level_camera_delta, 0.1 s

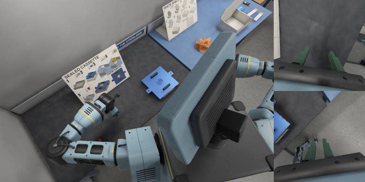R 485 929 511, 0 100 0, 98 0 20, 22. L -139 974 303, 6 100 3, 65 -1 -76, 60. Base. Camera 1089, 2 91 42, 100 -2 0

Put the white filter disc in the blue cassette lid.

R500500500 L457500455497501503500 B500500500
